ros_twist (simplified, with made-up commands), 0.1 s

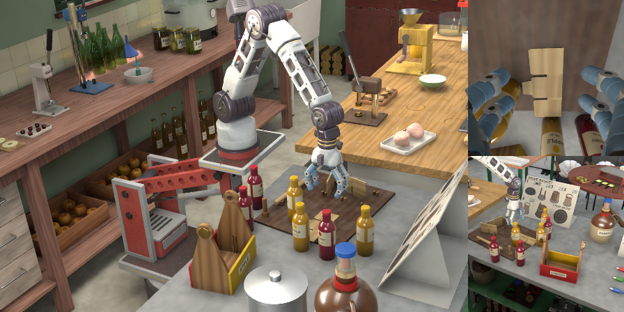R 767 -226 122, -1 -4 -100, 100 -8 -1, 78, tips 18 -47 147, 18 47 147, -18 47 147, -18 -47 147. Base. Camera 1475 -1804 1110, -50 75 -44, 85 52 -8

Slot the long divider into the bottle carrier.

twist: {linear: {x: -0.001, y: 0.002, z: -0.022}, angular: {x: 0.00, y: 0.00, z: 0.00}}
gripper: {position: 0.077}
thumb: {thumb_x: 0.000, thumb_y: 0.000, thumb_z: 0.000}
index: {index_x: 0.000, index_y: 0.000, index_z: 0.000}
middle: {middle_x: 0.000, middle_y: 0.000, middle_z: 0.000}
ring: {ring_x: 0.000, ring_y: 0.000, ring_z: 0.000}
cmd_vel: {linear: {x: 0.000, y: 0.000}, angular: {z: 0.00}}
